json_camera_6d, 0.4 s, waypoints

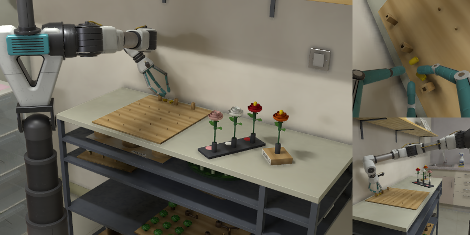R -56 -126 2547, 59 79 19, -78 50 37, 25, tips 0 -19 200, 16 9 200, -16 10 200. Base. Camera 927, 1 -92 -39
{"arm": {"position": [-0.056, -0.126, 2.547], "rotation": [-0.199, 0.366, -0.909, -0.783, 0.498, 0.372], "gripper": 0.025, "thumb": [0.000, -0.019, 0.200], "index": [0.016, 0.009, 0.200], "middle": [-0.016, 0.010, 0.200]}, "base": [0.000, 0.000, 0.000]}

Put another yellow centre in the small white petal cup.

{"arm": {"position": [-0.058, -0.121, 2.553], "rotation": [-0.196, 0.371, -0.908, -0.783, 0.498, 0.373], "gripper": 0.024, "thumb": [0.000, -0.018, 0.200], "index": [0.016, 0.009, 0.200], "middle": [-0.016, 0.010, 0.200]}, "base": [0.000, 0.000, 0.000]}
